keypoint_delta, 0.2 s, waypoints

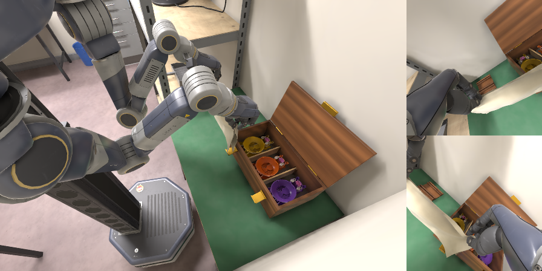R 95 429 375, 7 100 4, 85 -8 52, 0, tips 15 35 124, 22 47 124, 4 44 123, -10 43 56, -22 42 51. L 19 428 565, 8 100 4, -91 9 -41, 0, tips 14 -42 124, 22 -48 125, 7 -53 126, -10 -43 56, -22 -42 51. Base. Camera 656, -2 79 61, 100 3 0

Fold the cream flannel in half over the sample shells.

R534499452505500502505499502t502520493i498490496m501494496r500500500l500500500 L535498453504500501504499501t503479490i498509496m499512493r500500500l500500500 B500500500
